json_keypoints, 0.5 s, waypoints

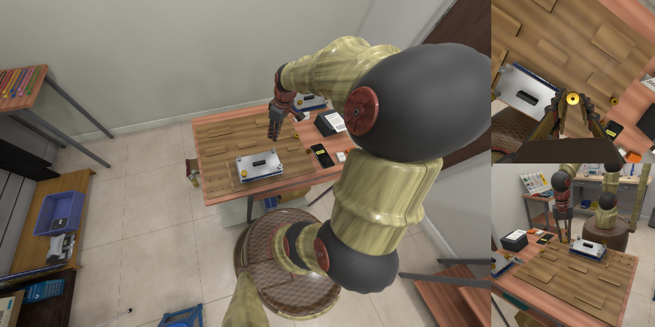R 485 -55 130, 0 0 -100, 62 -78 0, 25. Camera 38 177 755, 46 -10 -88, -21 -98 0
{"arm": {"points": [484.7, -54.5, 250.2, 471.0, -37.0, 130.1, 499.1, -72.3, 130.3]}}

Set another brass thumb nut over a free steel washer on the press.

{"arm": {"points": [452.7, -45.5, 250.1, 433.5, -48.8, 130.2, 470.7, -42.0, 130.0]}}
